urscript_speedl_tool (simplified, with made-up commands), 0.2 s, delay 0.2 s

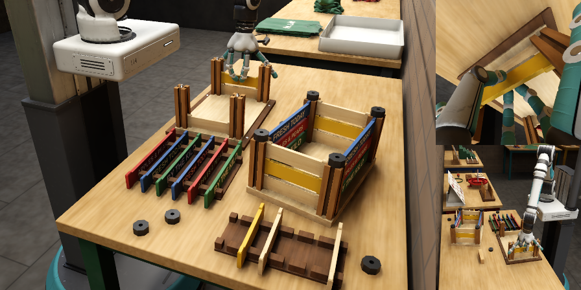R 79 465 1243, -5 99 -14, -37 -15 -92, 20, tips 0 -18 146, 111 -36 131, 11 15 147, -10 15 147, -110 -36 132. Base. Camera 558, 0 51 86, 100 0 0

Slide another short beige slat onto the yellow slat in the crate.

speedl(in_tool([0.001, 0.015, -0.092, 0.00, -0.01, 0.04]), a=5)
rq_move(222)
set_thumb([0.000, 0.000, 0.000])
set_index([0.000, 0.000, 0.000])
set_middle([0.000, 0.000, 0.000])
set_ring([0.000, 0.000, 0.000])
set_little([0.002, 0.000, 0.005])
set_base([0.000, 0.000, 0.00])
